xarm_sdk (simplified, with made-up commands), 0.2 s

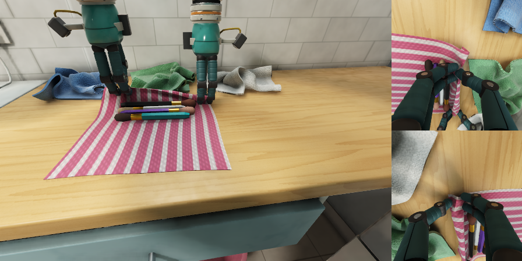R 563 -109 898, -7 1 -100, -99 12 7, 17, tips 0 -17 145, 12 15 147, -12 18 146. L 568 72 927, 7 -1 -100, 100 -6 7, 0, tips 0 5 143, 12 -5 144, -12 -5 145. Base. Head -11 35. Camera 195 -17 1059, 80 -16 -57, -19 -98 0
right.set_servo_cartesian([562.9, -109.5, 897.8, 176.0, 0.1, -96.9])
right.set_gripper_position(112)
right.move_thumb(0.0, -17.1, 145.1)
right.move_index(11.5, 15.4, 146.6)
right.move_middle(-11.5, 17.7, 146.3)
left.set_servo_cartesian([568.0, 71.5, 926.6, 175.9, 0.6, 86.4])
left.set_gripper_position(0)
left.move_thumb(0.0, 5.4, 142.6)
left.move_index(11.5, -4.9, 144.5)
left.move_middle(-11.5, -5.3, 144.8)
base.move(0.0, 0.0, 0.0)
head.move(-11.0, 34.9)

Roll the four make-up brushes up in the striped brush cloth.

right.set_servo_cartesian([565.9, -109.6, 896.8, 176.0, 0.1, -96.9])
right.set_gripper_position(61)
right.move_thumb(0.0, -13.1, 145.1)
right.move_index(11.5, 10.4, 146.6)
right.move_middle(-11.5, 13.7, 146.3)
left.set_servo_cartesian([568.1, 71.5, 926.8, 175.9, 0.6, 86.4])
left.move_thumb(0.0, -12.6, 131.8)
left.move_index(11.5, 10.4, 136.7)
left.move_middle(-11.5, 10.5, 136.7)
base.move(-0.1, -0.2, 0.0)
